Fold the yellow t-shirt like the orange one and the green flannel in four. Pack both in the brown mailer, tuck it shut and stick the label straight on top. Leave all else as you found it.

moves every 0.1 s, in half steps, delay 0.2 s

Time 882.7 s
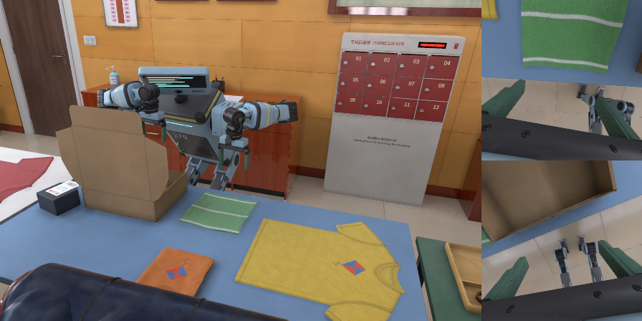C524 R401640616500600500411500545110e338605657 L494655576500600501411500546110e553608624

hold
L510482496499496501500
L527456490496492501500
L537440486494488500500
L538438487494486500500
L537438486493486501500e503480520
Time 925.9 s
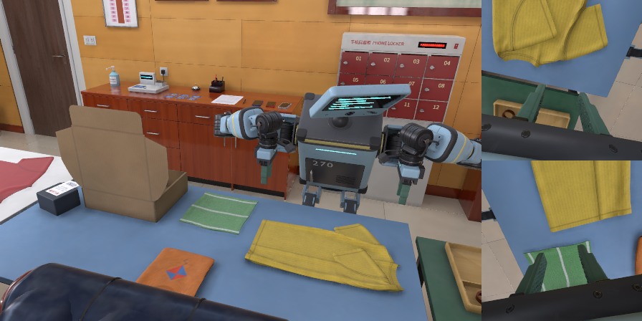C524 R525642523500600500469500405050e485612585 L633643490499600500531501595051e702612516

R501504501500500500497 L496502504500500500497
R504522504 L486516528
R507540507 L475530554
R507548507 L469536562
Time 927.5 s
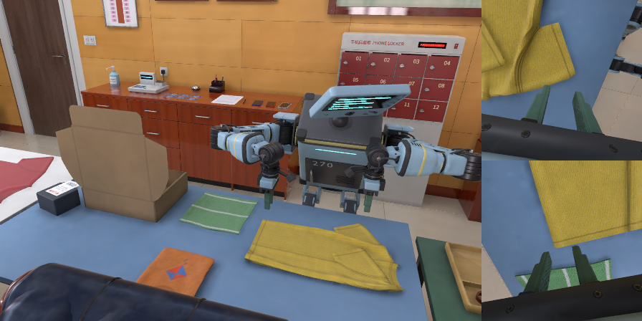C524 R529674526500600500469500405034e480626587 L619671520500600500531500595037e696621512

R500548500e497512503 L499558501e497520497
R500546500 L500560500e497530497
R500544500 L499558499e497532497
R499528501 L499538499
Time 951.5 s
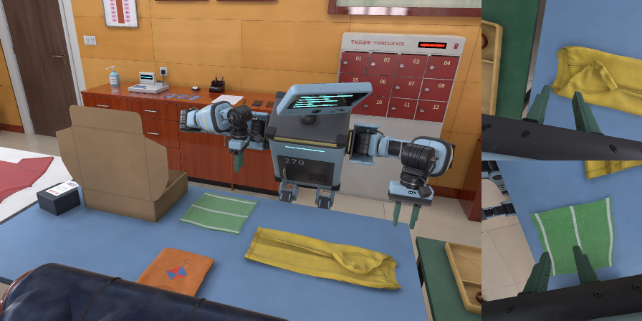C524 R499645551500600500469500405035e445613603 L624650462495599487405500531036e675616525

L531500494 B502483501
L530500493 B502484501
L532500493e513494510 B502484500
L532500493e513496510 B502484500
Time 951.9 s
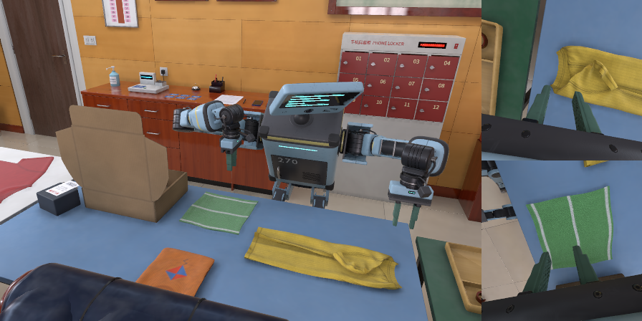C524 R492645553500600500469500405035e438613604 L624650462495599487405500531036e671617529

L531500494 B501484500
L531500494 B501484500
L530500496 B502485500
L528500494 B502486500
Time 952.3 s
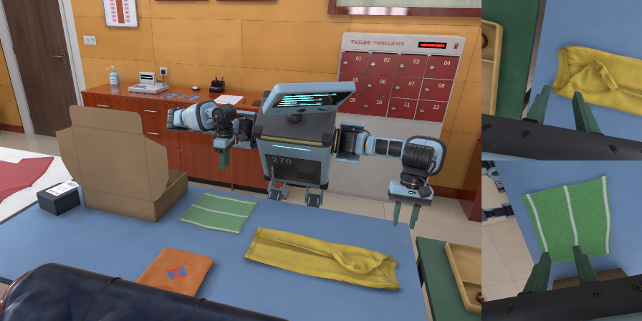C524 R485645554500600500469500405035e431613606 L624650462495599487405500531036e667617532

L527502493 B501486500
L527500496 B501486500
L525498497 B502487500
L525500494 B502487500
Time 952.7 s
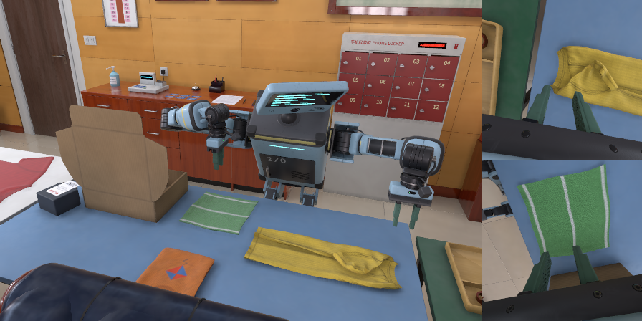C524 R478645555500600500470500405035e424613607 L624650462495599487405500531036e662618534

L524502493 B501488500
L521500496 B501489500
L520500497 B501490500
L518502496 B501491500
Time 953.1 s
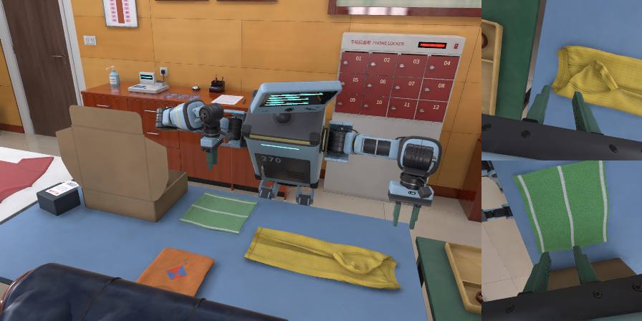C524 R472645557500600500469500405035e418613608 L624650462495599487405500531036e657618537

L518500496 B501491500
L517500497 B501492500
L513500499 B501493501
L511500497 B500494500
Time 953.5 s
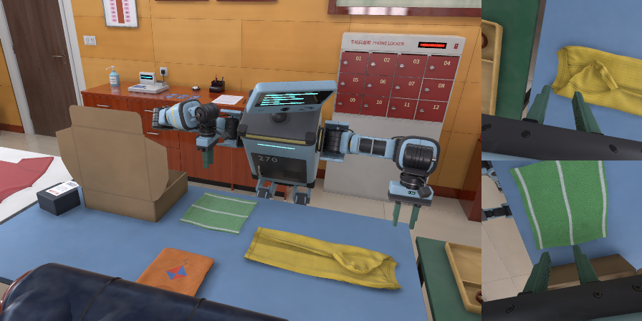C524 R468645558500600500470500405035e414613609 L624650462495599487405500531036e654618538

L511500497 B500494500
L508500500 B501495500
L507500499 B501496500
L506502497 B500497500
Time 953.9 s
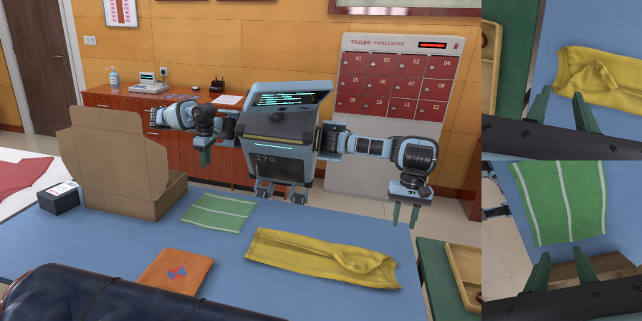C524 R466645558500600500470500405035e412613610 L624650462495599487405500531036e652618538

hold
hold
hold
L501500499
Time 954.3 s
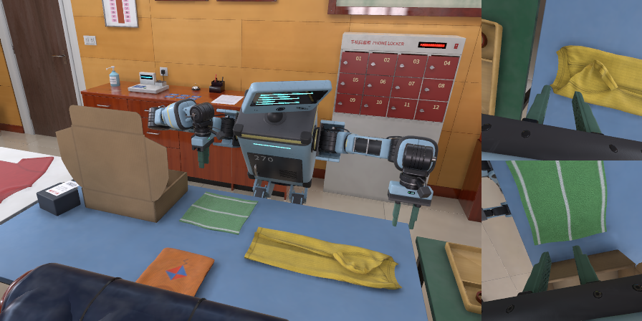C524 R464645559500600499470500405035e411613610 L624650462496599487405500531036e651619539

hold
hold
hold
L496526499501500499500
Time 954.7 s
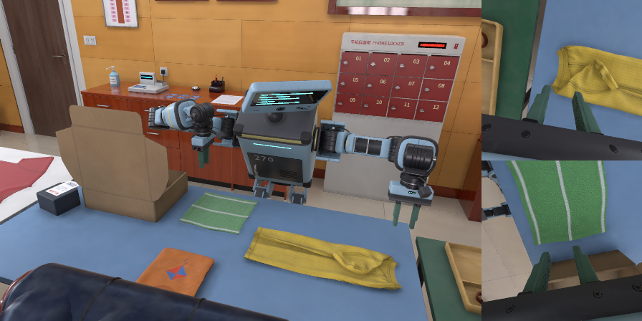C524 R465645559500600500470500405035e411613610 L624650462496599487405500531036e651619539

L493552496504500499500
L491564494
L491562497504500499500
L493560499504500499500
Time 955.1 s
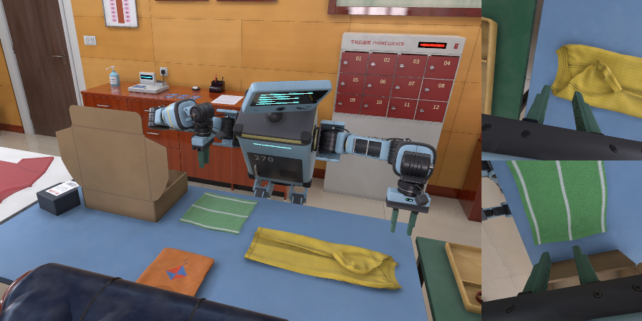C524 R465645559500600500470500405035e411613610 L623657462496599488405500531036e651621538

L494560497504500499500
L497562497
L496562499503500500500e499516496
L497560500503500500500e497514494
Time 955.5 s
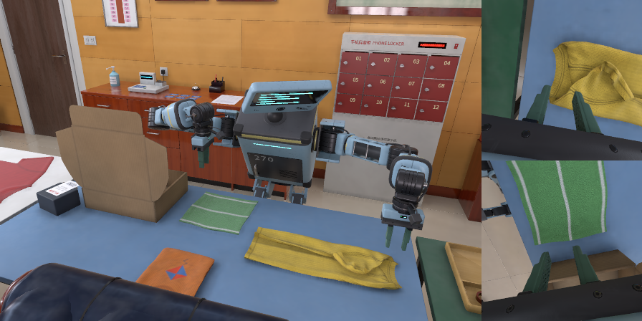C524 R464645559500600500470500405035e411613610 L621673461497600491405500531036e651628537

L499560499e499518496
L501562499501500499500
L500558500
L500534500
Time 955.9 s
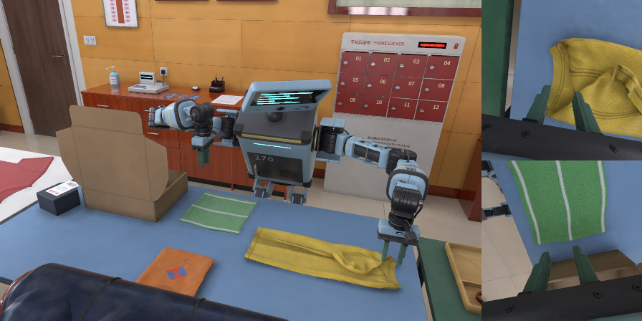C524 R464645559500600500470500405035e411612610 L621685461498600493405500531036e651630537

hold
hold
hold
L499502501500500500497
